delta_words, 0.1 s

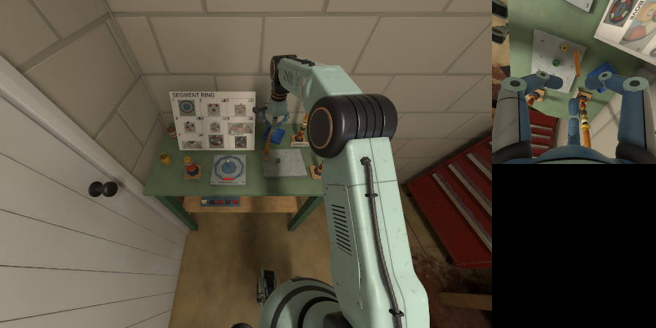R 120 504 554, 0 100 0, 16 0 99, 37, tips 0 -27 133, 23 13 132, -23 13 132. Base. Camera 713, 0 82 58, 100 0 0

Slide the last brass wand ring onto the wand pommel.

R left 9 down 8 away 4 tipaway 0 close 1t500500500i500499500m500500500
